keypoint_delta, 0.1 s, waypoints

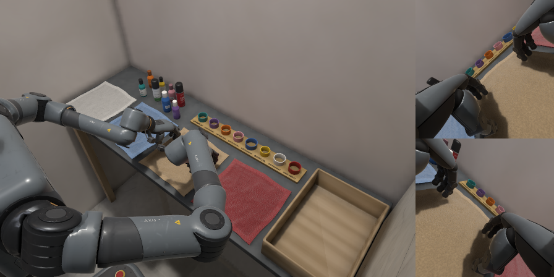R -63 898 723, 2 100 1, 59 -2 81, 60, tips 17 9 124, 27 84 125, 6 85 125, -16 85 121. L -193 893 835, 1 100 2, -73 1 -68, 59, tips 17 -9 124, 27 -85 125, 6 -85 125, -16 -85 121. Base. Camera 933, -3 72 69, 100 4 0

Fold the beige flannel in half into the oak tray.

R500504500502500503497500496t500500500i500499500m500500500r500500500 L500505500497500497504500504t500500500i500500500m500499500r500500500
